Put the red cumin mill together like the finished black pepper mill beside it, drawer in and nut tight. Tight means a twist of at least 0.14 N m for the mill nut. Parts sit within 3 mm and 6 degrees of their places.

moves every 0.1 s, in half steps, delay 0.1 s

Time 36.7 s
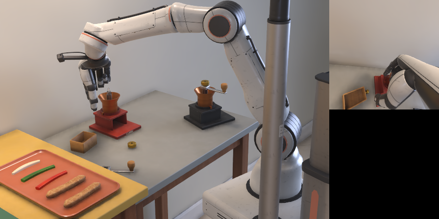C523 R433678689502600501470500596047t521519676i522614678m509562605r486557594l470556584e540595619

R497510499488464500500
R497510499488464503500
R497510499488466503500
R496510498488466503500
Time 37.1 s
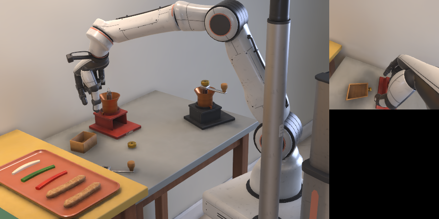C523 R432681688505600495448507585047t521519676i522614678m509562605r486557594l470556584e542595621

R495510499488464503500
R495510499488464503500
R496510498487464506500
R498510497487466506500
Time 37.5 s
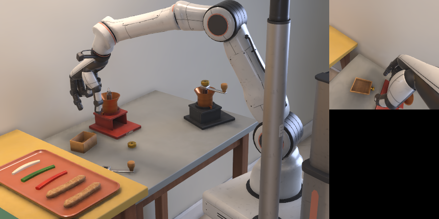C523 R430684687507599488425514565047t521519676i522614678m509562605r486557594l470556584e541596625

R497512495489472505500
R494516490490480504500
R496512493493488504500
R501502497497496502500
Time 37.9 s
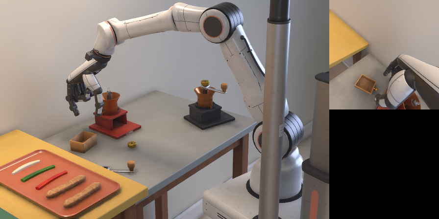C523 R429687686509598482413516546047t521519676i522614678m509562605r486557594l470556584e539598630

hold
R502498499
R502502499
R503520493
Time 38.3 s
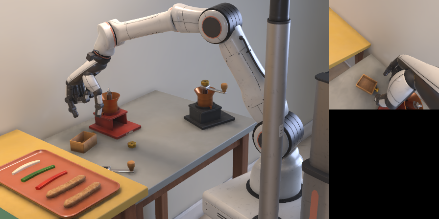C523 R429688685509598481412516544047t521519676i522614678m509562605r486557594l470556584e538599630

R505538485
R505554481
R503556482
R503550482
